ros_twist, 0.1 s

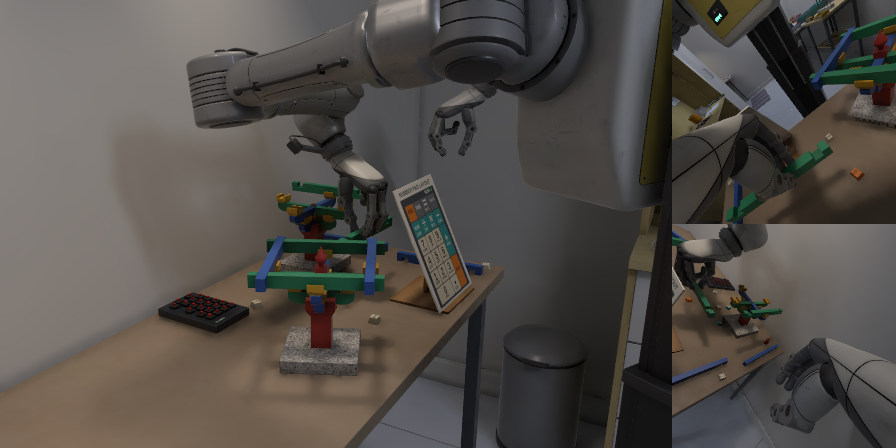R 700 -265 1012, 0 -1 -100, 59 80 0, 27, tips 15 30 134, 26 73 135, 7 73 135, -11 43 70. L 535 98 919, 1 0 -100, 89 45 0, 9, tips 16 -38 134, 26 -63 136, 7 -63 136, -11 -44 64. Base. Camera -464 739 1288, 83 -48 -29, -51 -86 0

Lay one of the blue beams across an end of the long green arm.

right_twist: {linear: {x: -0.075, y: 0.083, z: -0.098}, angular: {x: -0.01, y: 0.00, z: 0.67}}
right_gripper: {position: 0.023}
right_thumb: {thumb_x: 0.003, thumb_y: 0.050, thumb_z: -0.013}
right_index: {index_x: -0.011, index_y: -0.033, index_z: -0.002}
right_middle: {middle_x: 0.000, middle_y: -0.031, middle_z: -0.007}
right_ring: {ring_x: 0.000, ring_y: 0.006, ring_z: -0.016}
left_twist: {linear: {x: 0.009, y: 0.004, z: 0.135}, angular: {x: 0.01, y: 0.02, z: 0.52}}
left_gripper: {position: 0.000}
left_thumb: {thumb_x: -0.007, thumb_y: 0.013, thumb_z: -0.004}
left_index: {index_x: 0.000, index_y: 0.000, index_z: 0.000}
left_middle: {middle_x: 0.000, middle_y: 0.000, middle_z: 0.000}
left_ring: {ring_x: 0.000, ring_y: 0.000, ring_z: 0.000}
cmd_vel: {linear: {x: 0.000, y: 0.000}, angular: {z: 0.00}}
